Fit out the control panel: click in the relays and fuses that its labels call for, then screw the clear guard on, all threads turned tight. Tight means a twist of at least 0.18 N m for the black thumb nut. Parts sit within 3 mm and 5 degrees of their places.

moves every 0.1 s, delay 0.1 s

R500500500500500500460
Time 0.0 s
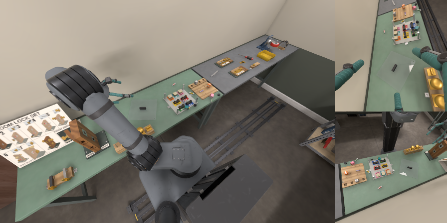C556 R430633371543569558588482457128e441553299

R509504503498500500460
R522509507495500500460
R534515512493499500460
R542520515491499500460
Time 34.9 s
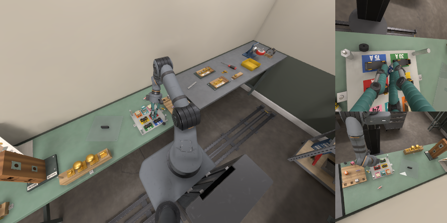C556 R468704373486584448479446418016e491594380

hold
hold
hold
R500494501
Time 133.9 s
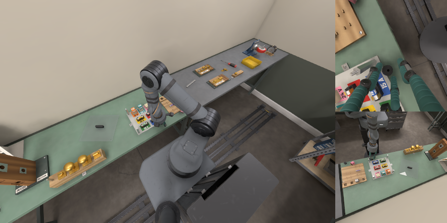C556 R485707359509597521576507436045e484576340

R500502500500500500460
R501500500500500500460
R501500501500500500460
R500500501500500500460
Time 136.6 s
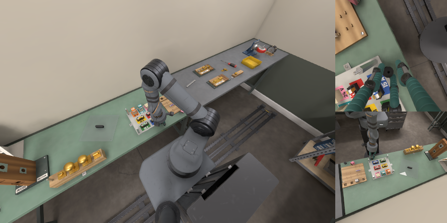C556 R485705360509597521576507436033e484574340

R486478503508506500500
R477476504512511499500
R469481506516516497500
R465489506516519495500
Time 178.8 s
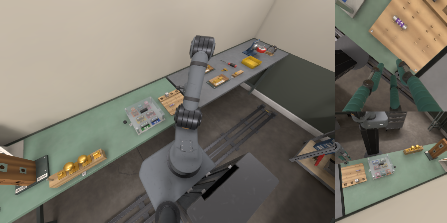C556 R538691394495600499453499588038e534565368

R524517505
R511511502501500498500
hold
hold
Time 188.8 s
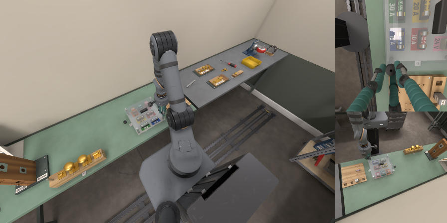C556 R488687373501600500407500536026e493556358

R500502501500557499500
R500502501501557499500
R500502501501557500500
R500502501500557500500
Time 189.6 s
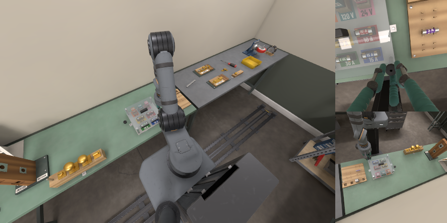C556 R488687373500600500549500587026e491556358

R500502501500512499500
hold
hold
R500500500500500500500
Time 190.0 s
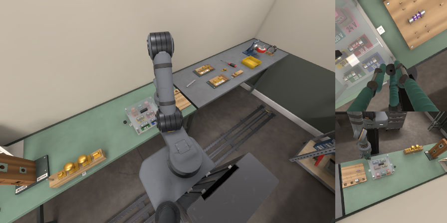C556 R488687373500600500572500569026e490557358

hold
hold
hold
R500500501500500500511
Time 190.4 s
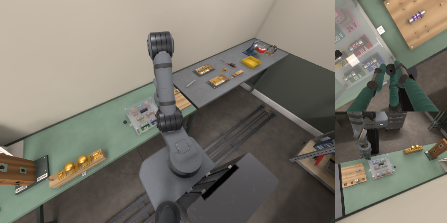C556 R488687373500600500572500569026e490556357

hold
hold
hold
R500500499500498500500
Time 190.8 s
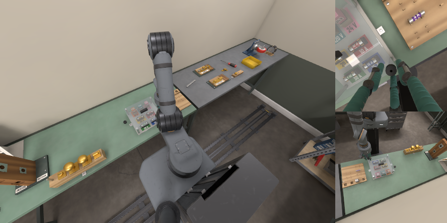C556 R488687373500600500572500569037e490556357

R500500500500481500500
R500500501501458500500
R500501501501446500500
R500500500500444500500
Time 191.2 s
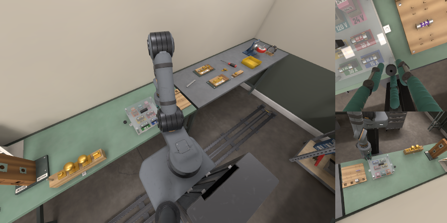C556 R488687373500600501547499588037e490556358

R500500500499444500500
R501500500500444500500
R500500500500444500500
R500500499500445500500
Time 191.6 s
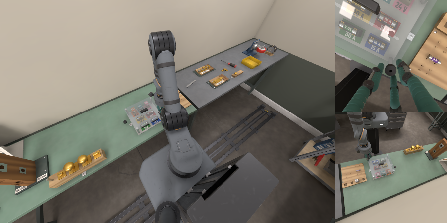C556 R488687373500600501464499593037e492556358

R500500500500444500500
R500500500500444500500
R500500500499444500500
R500501500499444499500
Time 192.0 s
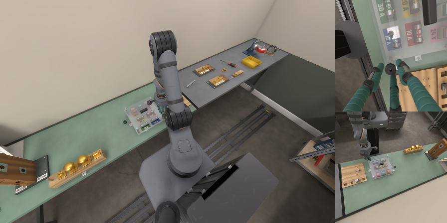C556 R488687373500600501406500534037e493556358

R500501500500444500500
R500500500500444500500
R501500499500444500500
R500500500499444500500
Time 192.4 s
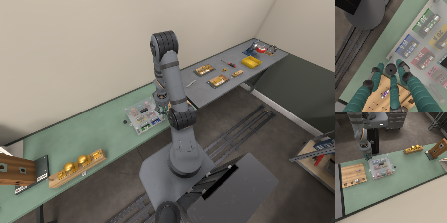C556 R488687373500600501413501451037e494557358

R500500500499444500500
R500500500500444500500
R500500500500444500500
R500500500500444499500
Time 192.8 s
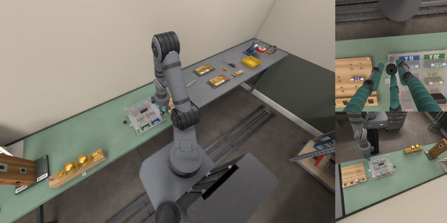C556 R488687373500600501479501402037e495557357

R500500500500444499500
R500500500499446500486
R500500500499463500500
R500500500500485500500
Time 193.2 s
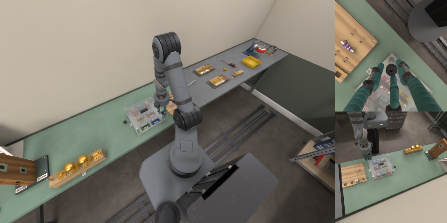C556 R488687373501600501559500420036e496557356

hold
hold
hold
R501500501500502500500
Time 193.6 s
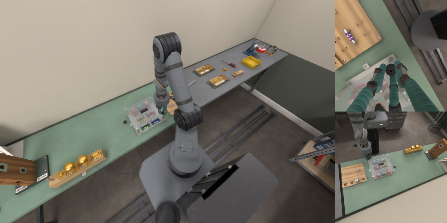C556 R488687373500600501570500428026e496557356

R501500501500519500500
R501500501500541500500
R501500501500552500500
R501500501501555500500
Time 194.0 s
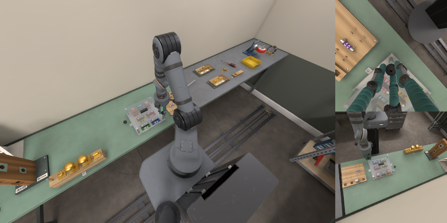C556 R488687373500600500545500411026e496557357

R501500501501556500500
R501500501501555500500
R501500501501555500500
R501500501500555501500
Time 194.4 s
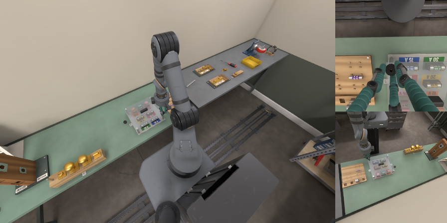C556 R488687373501600501465501406026e494557358

R501500501500555501500
R501500501501555500500
R500500501501554500500
R500500501501554500500
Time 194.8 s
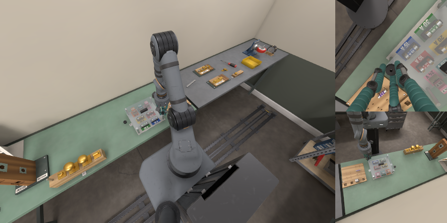C556 R488687373500600500407500463026e493557358

R500500501500555500500
R500500501500554500500
R500500501501554500500
R500500501501555500500
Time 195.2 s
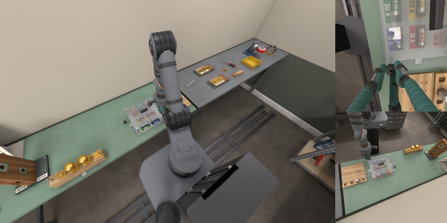C556 R488687373500600500410500543026e492557359

R500500501501554500500
R500500501501554500500
R500500501500554500500e501500500
R500500501500555500500
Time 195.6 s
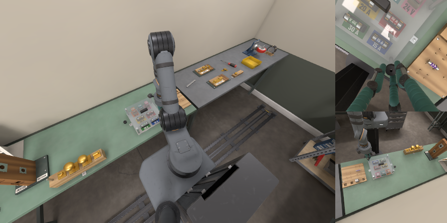C556 R488687373500600501471500596026e491557358

R500500501501554500500
R500500501501554500500
R500500501501555500500
R500500501500553500500
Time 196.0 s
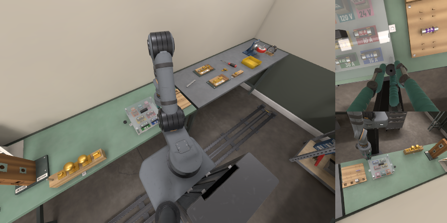C556 R488687373500600501551499586026e491556358

R500500501500535500500
R500500501501514500500
hold
hold
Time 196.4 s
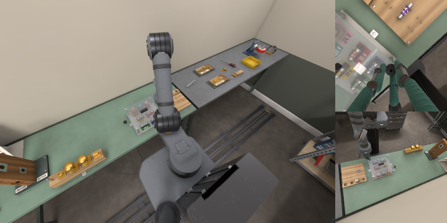C556 R488687373500600501587499549026e490557357

R500500501500500500511
hold
hold
hold
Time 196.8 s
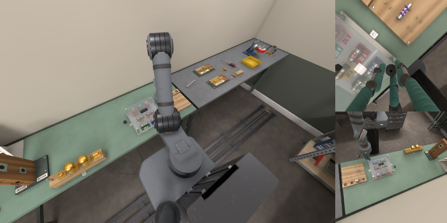C556 R488687373500600501588499548032e490557357

R500500499500498500500
R500500500500480500500
R500499500500457500500
R500499500500445500500
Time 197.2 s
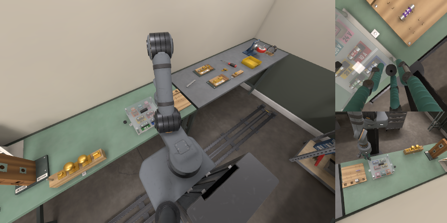C556 R488687373500600501581499559037e490557357

R500499499500443500500
R500500500500443500500
R500500500500443500500
R500500500499443500500
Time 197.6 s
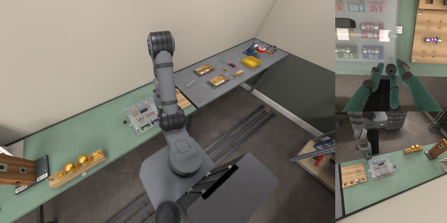C556 R488687373500600501509499600037e491556358

R500500500499443500500
R500500500500443500500
R500500500500443500500
R500500500500443500500
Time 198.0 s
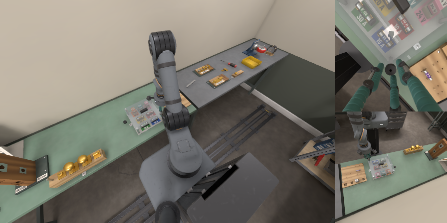C556 R488687373500600501430500571037e492556358

R500500500500443500500
R500500500500443500500
R500500500499443500500
R500500500499443500500
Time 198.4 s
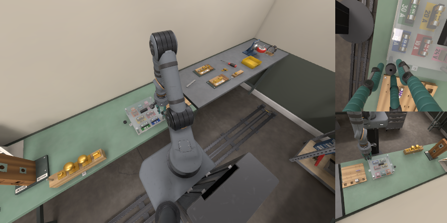C556 R488687373500600501400500492037e493556358

R500500500500443500500
R501500500500443500500
R500500500500443500500
R500501500500443500500
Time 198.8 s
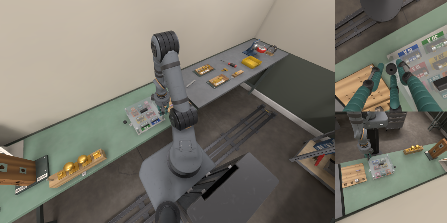C556 R488687373500600501442501418037e495556357

R500501500499442499500
R500500499499443499500
R500500500500443500500
R500500500500443500500
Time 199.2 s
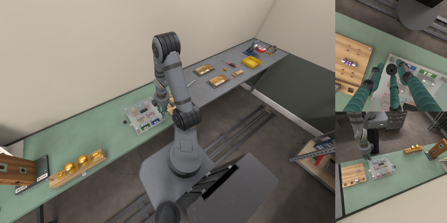C556 R488687373501600500526500403037e496557357

R500500500500444500486
R500500500500462500500
hold
R500500500500498500500
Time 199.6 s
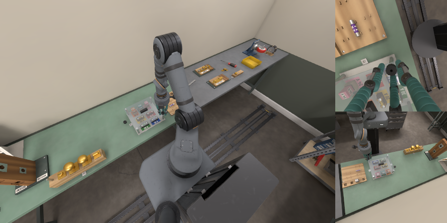C556 R488687373500600501585500447030e497557356

hold
hold
R501499501500502500500
R501499501500520500500
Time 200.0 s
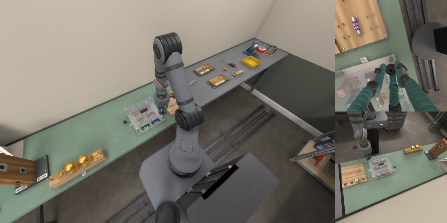C556 R488687373500600501586500449026e497557356

R501500501500543500500
R500500501500555500500
R500500501500557500500
R500500501500557500500
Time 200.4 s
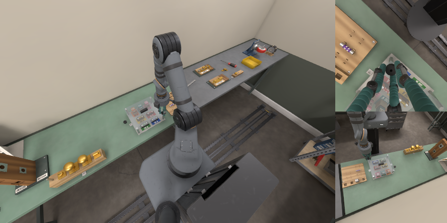C556 R488687373500600501538500408026e496557357

R501500501500558500500
R501500501501558500500
R500500501501557500500
R500500501500557501500
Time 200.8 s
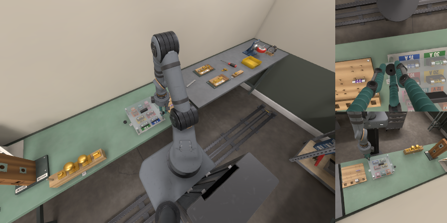C556 R488687373501600501454501411026e495557358

R500500501500558501500
R500500501501558500500
R500500501501557500500
R500500501500557500500
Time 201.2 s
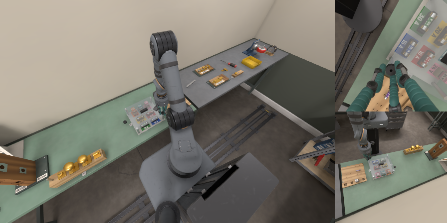C556 R488687373500600501402500479026e493556358

R500500501500557500500
R500500501501557500500
R500500501501557500500
R500500501500558500500
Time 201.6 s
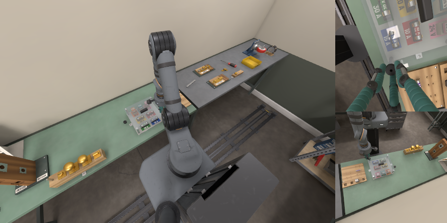C556 R488687373500600501421500561026e492556359

R500500501500557500500
R500500501501557500500
R500500501501557500500
R500500501501557500500
